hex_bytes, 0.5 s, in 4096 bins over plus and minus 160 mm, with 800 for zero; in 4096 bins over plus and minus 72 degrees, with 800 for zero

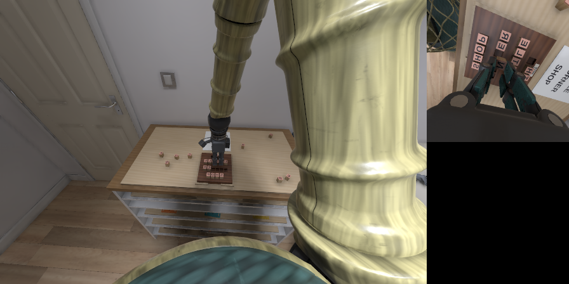R 22 522 465, 0 100 0, 2 0 100, 19. Head -22 41. Camera 620, 0 66 75, 100 0 0

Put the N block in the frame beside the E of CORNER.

8467B88617FF7FD834FFF800800
